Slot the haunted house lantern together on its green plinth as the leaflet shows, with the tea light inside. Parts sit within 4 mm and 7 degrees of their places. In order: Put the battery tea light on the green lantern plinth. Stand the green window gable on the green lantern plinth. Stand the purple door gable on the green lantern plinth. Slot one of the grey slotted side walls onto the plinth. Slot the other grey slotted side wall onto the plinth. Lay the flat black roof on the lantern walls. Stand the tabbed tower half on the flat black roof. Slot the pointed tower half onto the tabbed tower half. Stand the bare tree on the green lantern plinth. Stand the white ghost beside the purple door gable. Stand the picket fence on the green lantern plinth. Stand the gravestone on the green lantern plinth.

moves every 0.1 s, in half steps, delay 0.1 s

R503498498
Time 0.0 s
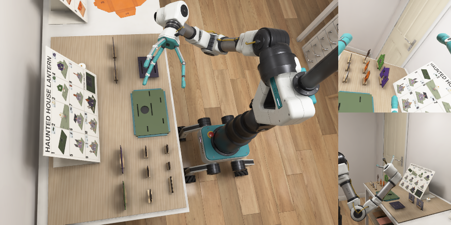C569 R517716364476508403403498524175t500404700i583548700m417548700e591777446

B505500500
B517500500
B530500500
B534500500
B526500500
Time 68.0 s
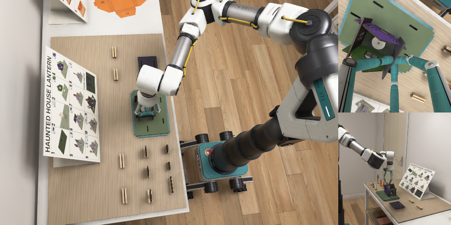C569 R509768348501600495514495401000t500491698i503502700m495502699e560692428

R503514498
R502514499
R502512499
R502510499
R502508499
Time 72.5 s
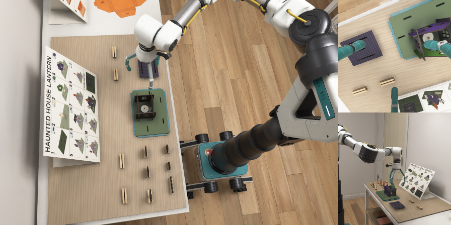C569 R506755391501600498428499431129t500429700i561535699m439535700e576677449

R495554608506572501500
R497568594503566500500
R498578578504558502500
R500580554501546502500
R500576534503534500500
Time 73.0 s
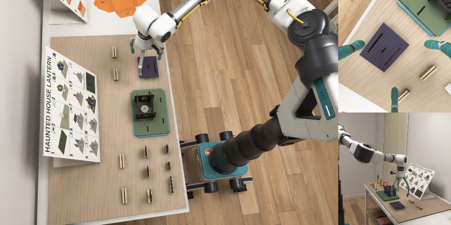C569 R505769412501600499404501474130t500429700i562535699m438536700e584675454

R502562516501522502500
R502548506501512502500
R503528500
R502512499501502502500
hold
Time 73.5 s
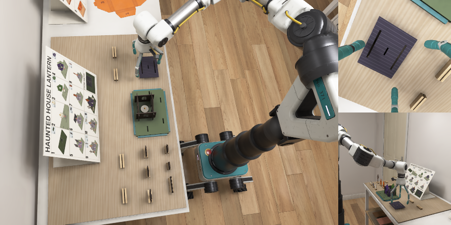C569 R505780415500600500401500487130t500429700i562535699m438536700e584680452

hold
hold
Rt500494500i491495501m508495501
hold
Rt500494500
Rt500495500i496498500m504498500
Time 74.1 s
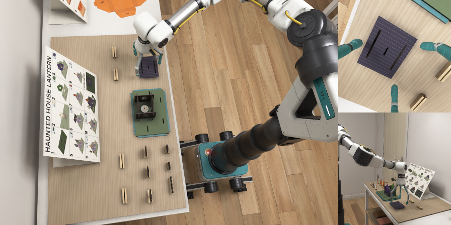C569 R504781415500600500401500487122t500423700i554531700m445532701e584680452

Rt500495500i497498499
Rt500495500m503499499
Rt500496500m502499499
hold
hold
R500516497
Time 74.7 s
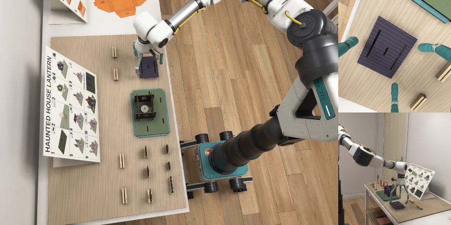C569 R504780415500600500401500487121t500415700i550529699m450529700e584680452

R499534496
R499544496
R500536497
R502520499
hold
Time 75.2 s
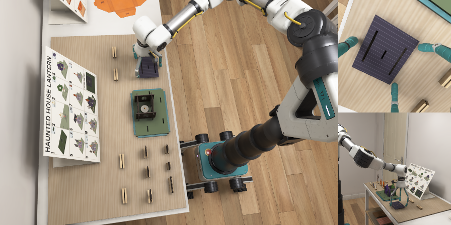C569 R504787415500600500401500487121t500415700i550529699m450529700e584684450

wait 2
Rt500502500
hold
Rt500502500
Rt500502500
Rt500502500
Rt500502500
Rt500502500
Rt500502500
Rt500502500
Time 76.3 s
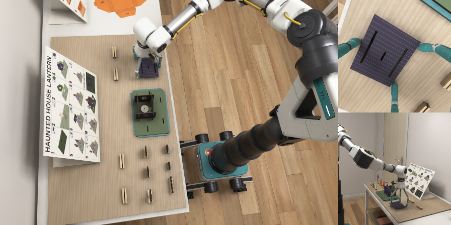C569 R504788415500600500401500487118t500421700i550529699m450529700e584684450

Rt500502500
Rt500502500
Rt500502500
Rt500502500
Rt500502500
Rt500503500
hold
Rt500503500m500499500
Rt500504500m500498500
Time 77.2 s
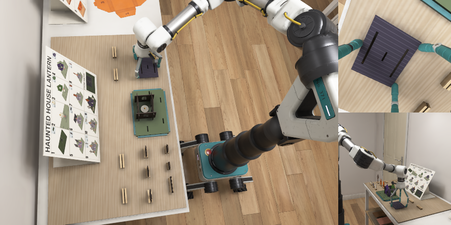C569 R504788415500600500401500487115t500425700i550530699m450530699e584684450

Rt500505501i500499501
Rt500505501i500498501m501497500
Rm501496500
Ri499496500
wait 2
R502472499
R502444499e501470514
R500404497
R501380492
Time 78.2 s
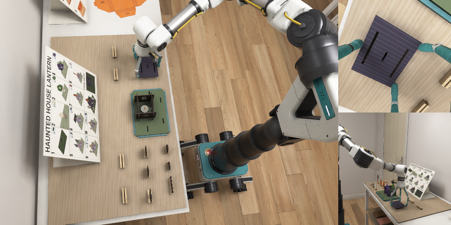C569 R504785415500600500401500487115t500426700i550529700m449529699e584683451

R502370462
R501378427
R499404387
R497434361
R495462345
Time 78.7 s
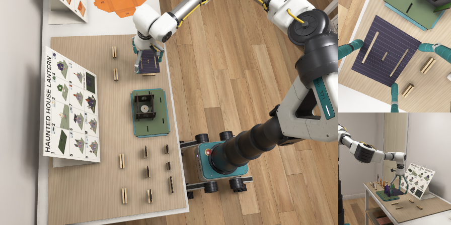C569 R504761405499600500401499487115t500426700i550529700m449529699e582676453

R495478342e429548433
R496486349e431544429
R497492361
R499498381
R499502401
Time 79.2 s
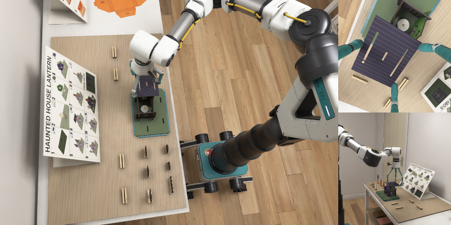C569 R502755374500600500401500487115t500426700i550529700m449529699e567686438

R501510430
R501516454
R501514477
R503508490
hold
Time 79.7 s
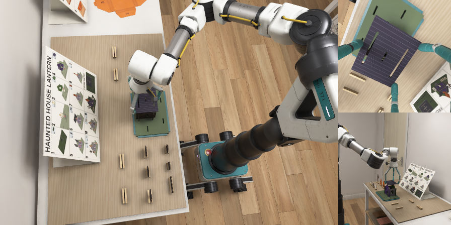C569 R502758359500600501401500487115t500426700i550529700m449529699e561691429

hold
hold
R503498498498500501500
R503500498
R502502499
R502502499
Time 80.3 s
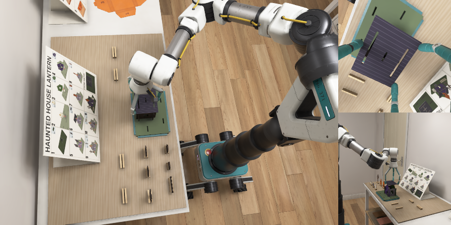C569 R502758359500600500401500487115t500426700i550529700m449529699e561691429

R502502499
R503502498
hold
hold
hold
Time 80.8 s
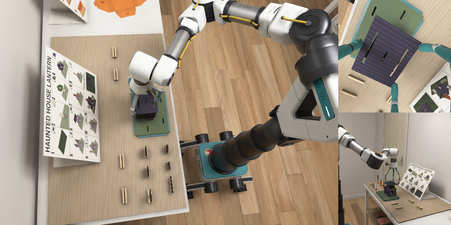C569 R502759359500600500401500487115t500426700i550529700m449529699e562692429

hold
R502498499
R502500499
R502502499
hold
R503502498
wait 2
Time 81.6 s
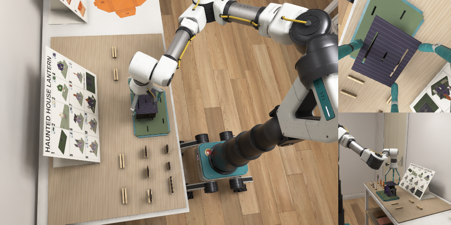C569 R502760359500600500401500487115t500426700i550529700m449529699e562692429

R502500499
hold
hold
hold
R503500498
R503506498
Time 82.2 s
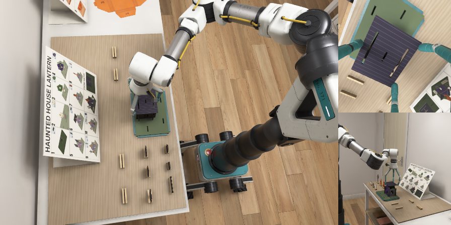C569 R502761359500600500401500487115t500426700i550529700m449529699e562692429

R503512498
R503516498
R503516498
R502518499
R500518497
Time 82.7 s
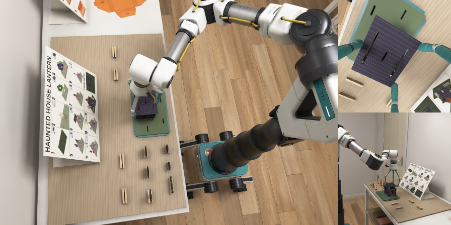C569 R502764359500600500401500487115t500426700i550529700m449529699e562693428

R500516497
R502514496
R503512498
R504510499
R502508499
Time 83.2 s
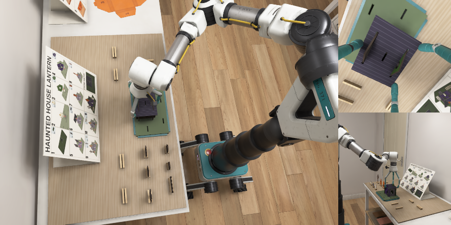C569 R502768359500600500401500487115t500426700i550529700m449529699e563695428

R502506499
hold
R503502498
hold
hold
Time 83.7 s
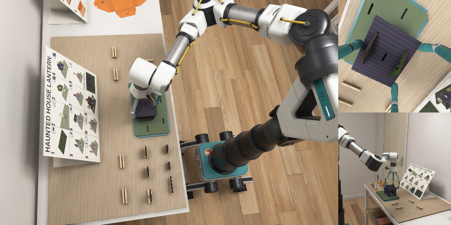C569 R502769359500600500401500487115t500426700i550529700m449529699e563695428

hold
R502496499t500501500i500500499m500499500
Rt500501500i500500501m500500501
Rt500499500i501500500m499500500
Rt500498500i502500500m498501500
Rt500498500i503501499
Rt500497500i503502500m497501500
Rt500492500i511506500m489506500
Rt500487500i518510500m481511500
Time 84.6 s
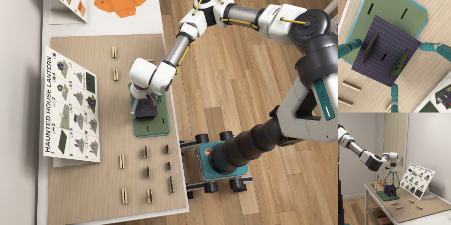C569 R502769359500600500401500487123t500422700i554531700m446531700e563695428

Ri516509500m483510500
Rt500496500
Rt500501500
Rt500503500
Rt500504500
Rt500504500
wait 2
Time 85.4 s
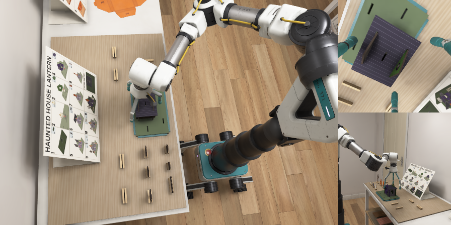C569 R502769359500600500401500487155t500415700i572542700m427542700e563695428

hold
R503496498
R503494498
R502490499
R502484499
R502478499
R503476498
R503478498
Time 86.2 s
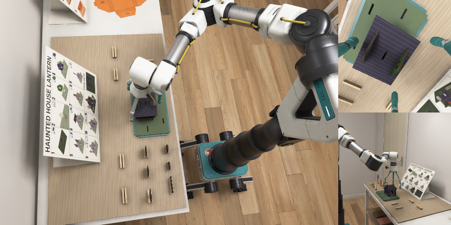C569 R502767359500600500401500487155t500416700i572542700m427542700e563695428

R503482498
hold
hold
hold
R505480479494500499500t500502500i499499500m501499500
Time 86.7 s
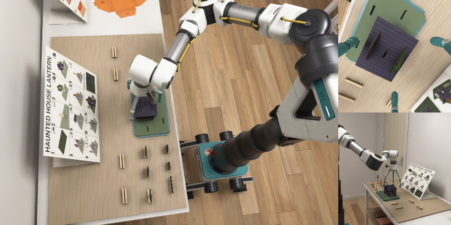C569 R502764359500600500401500487155t500416700i572542700m427542700e562694428

R508466454492500499500t500507500i494497500m506496500
R514462415482500499500t500511500i491495500m509495500e482502479
R519472384475500496500t500511500i491495500m509495500
R521484363466502495500t500511500i491495500m509495500
R524496353461502494500t500511500i491495500m509495500
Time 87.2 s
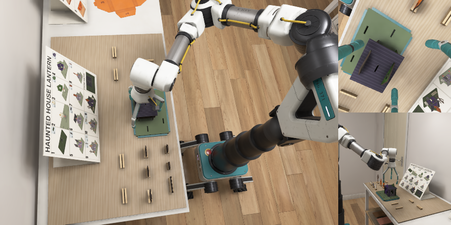C569 R504759343501599488401500487131t500429700i562536700m437536700e560694425

R523506359462500496500t500511500i491495500m509495500
R522514372466500495500t500511500i491494500m509495500
R518524393473500497500t500511500i491494500m510494500
R513532416479500498500t500511500i490494500m510494500
R510538446t500511500i490495500m510494500
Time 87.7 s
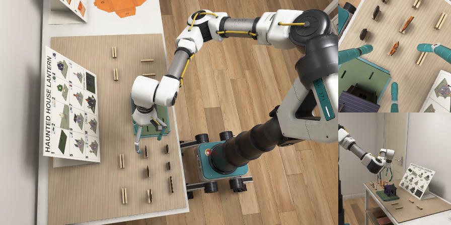C569 R509761315505594465401501488096t500447700i548527700m452528700e559703414

R507536470493500500500t500512500i490495500m510494500
R505526486t500512500i490494500m510494500
R504512495t500512500i489494500m511494500
Rt500506500i489494500m511494500
Rt500505500i495497500m505497500
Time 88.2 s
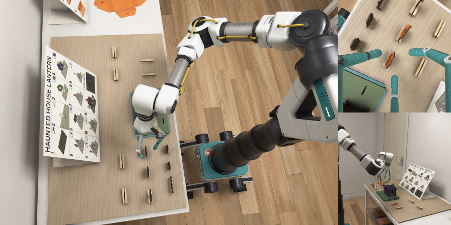C569 R510767309505592461401500487058t500467700i531518700m469518700e560708411

Rt500502499i498499499m502499499
R502500499t500508498i494496498m506496498
R503518498t500505500i495497500m505497500
R503534498
R505542496t500503501i497498501m503499501
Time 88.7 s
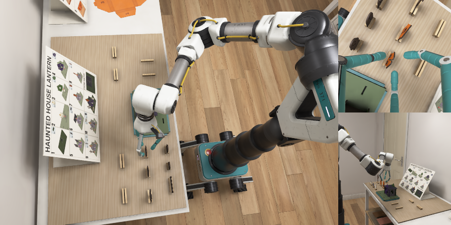C569 R509769309505592461401500487040t500474699i523513699m477513699e561708411

R504536499t500505500i496497500m504498500
R503522500t500505500i495497500m505497500
Rt500505500i495497500m504497500
R502500499t500505500i495498500m504497500
Rt500505500i495498500m504497500
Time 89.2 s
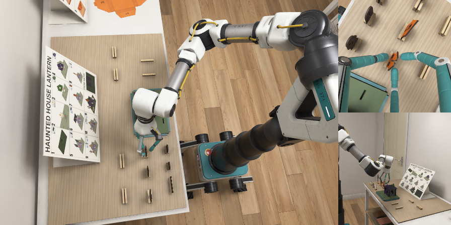C569 R510775309505592461401500487026t500481700i517509700m483510700e562710410

Rt500505500i495497500m505498500
Rt500505500i496497500m505498500
Rt500505500i496497500m505498500
Rt500505500i495497500m504497500
Rt500505500i495498500m504497500
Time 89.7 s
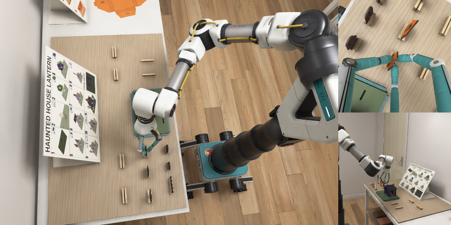C569 R510775309505592461401500487010t500489700i510505700m490506700e562710410

Rt500505500i495497500m504497500
Rt500500499i500499500m505497500
Rt500500499m505497499
Rt500505498i496497498m503498498
Rt500511497i488493495m509494495
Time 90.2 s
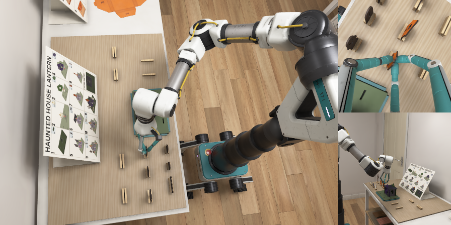C569 R510775309505592461401500487003t500490700i507504700m495504700e562710410

Rt500516495i482490493m514490493
Rt500515495i483488492m517489492
Rt500515494i483489492m516489492
hold
hold
R502476499
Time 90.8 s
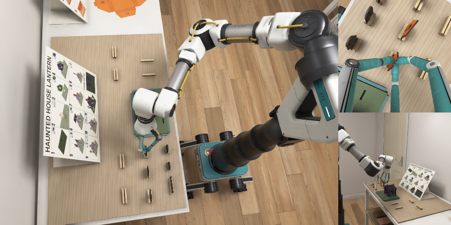C569 R510775309505592461401500487000t500493699i504504699m496504699e562710410

R502452499501500502500
R502416499499500506500e484470519
R505396504500500510500
R508390534498500514500
R512400571497500520500
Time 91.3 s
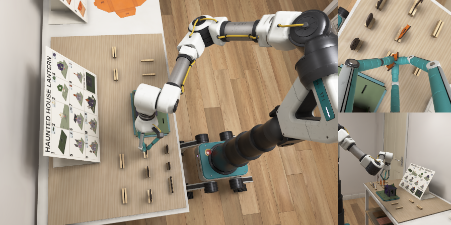C569 R510764309503592461401497488000t500493699i504504699m496504699e561706412

R513426609497500522500
R517454631496500525500
R517476641497500527500
R517488641496500525500
R516494630497498522500
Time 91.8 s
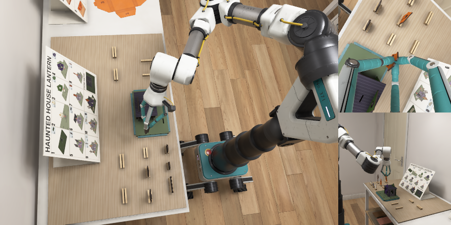C569 R511749331487590459403481488000t500494699i504504699m496504699e572697435

R514498617499498518500
R511502596501500514500
R508506578500500510500
R508512554
R506518535500500503500
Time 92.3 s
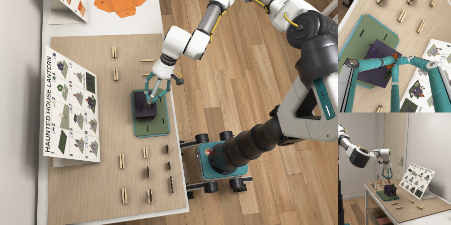C569 R512749356475587457406468488000t500494699i504504699m496504699e591681455

R505516516
hold
hold
hold
hold
R503500498498498501500
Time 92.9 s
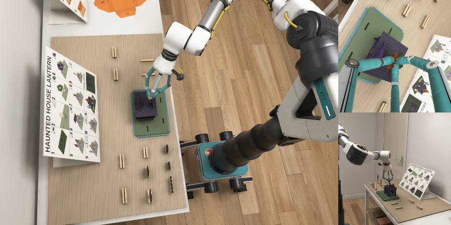C569 R513752361474587457407466489000t500494699i504504699m496504699e594677457

R503504498497494502500
R503506498497494502500
hold
R502502499
R502502499500498500500
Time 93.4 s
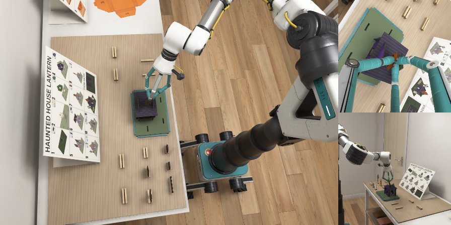C569 R513753360475586455407465487000t500494699i504504699m496504699e595677458

R503502498
R503502498
hold
R505500496
R506500498
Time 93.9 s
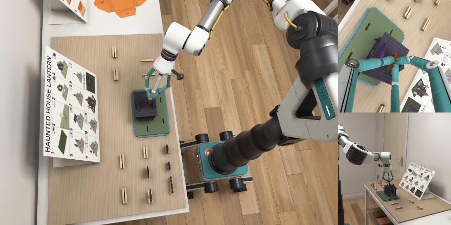C569 R513754360475586455407465486000t500494699i504504699m496504699e595677457

R506500498500500497500
R499498498502500493500
R493496498503500488500
R486494495503500483500
R485494493502500479500
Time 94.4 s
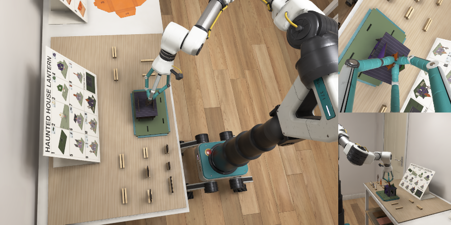C569 R513754360479587455406470486000t500494699i504504699m496504699e593678457

R484496495503500478500
R484498495503500478500
R485498496503500478500
R485500496503500478500
R485502496503500480500
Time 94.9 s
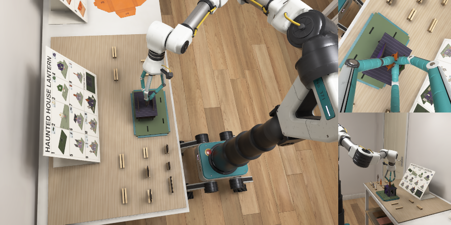C569 R510754360493590457402486485000t500494699i504504699m496504699e585683451

R486504495503500480500
R488504497503500483500
R492504496502500486500
hold
R500500497
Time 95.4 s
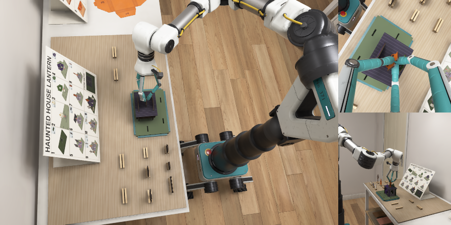C569 R507755360505591458401499485000t500494699i504504699m496504699e578686446

R502498499t500514495
R503498498501500502500
hold
hold
hold
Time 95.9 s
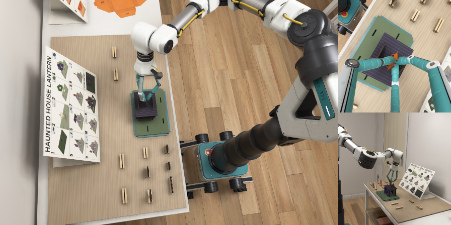C569 R507755360505591459401499485000t500494699i504504699m496504699e577686445

hold
Rt500508497i490492495m509493496
R503500498500500503500t500496500i505501500m494502500
hold
Rt500496499i505501500m494502500
R502498496500500500500t500499500i506501501m496502501
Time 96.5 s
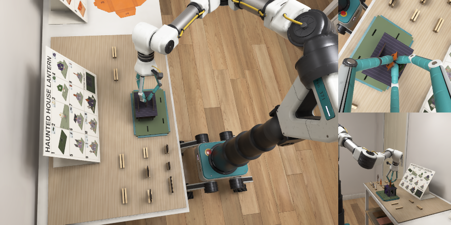C569 R508755360504591459401498485007t500490699i508505699m491506699e577686445

Ri504502500
Rt500501501i502501500m499500500
hold
hold
hold
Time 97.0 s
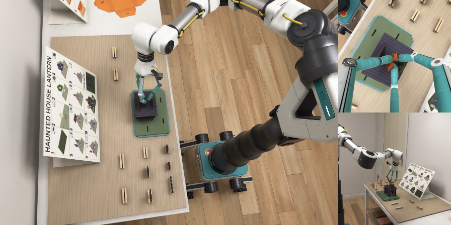C569 R508755359505591459401498485012t500490699i512506699m488506699e577686445

Rt500499500
R502492499
R502484499
R502474499
R503468498
R503464498
R502464499
